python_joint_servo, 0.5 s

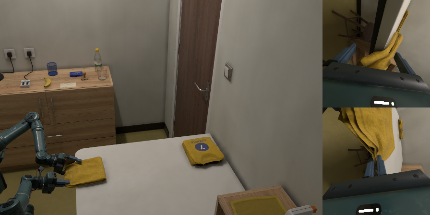R joints 120 36 -114 134 -147 71 20, 483 -68 798, 89 21 -40, 41 -1 91, 7. L joints 106 40 -111 126 -160 65 13, 535 82 765, 91 -23 -36, 36 -1 93, 108. Torso joints 83. Base. Camera 620 -1454 2077, 22 83 -51, 97 -24 3
right.servo_j([2.087, 0.622, -1.990, 2.340, -2.562, 1.245, 0.353])
right.gripper.move(0.007)
left.servo_j([1.848, 0.696, -1.942, 2.198, -2.798, 1.141, 0.226])
left.gripper.move(0.108)
torso.move(0.083)
base.move(0.000, 0.000, 0.000)

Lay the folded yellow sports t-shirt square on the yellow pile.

right.servo_j([2.085, 0.621, -1.991, 2.340, -2.566, 1.246, 0.355])
right.gripper.move(0.004)
left.servo_j([1.877, 0.703, -1.930, 2.225, -2.763, 1.156, 0.217])
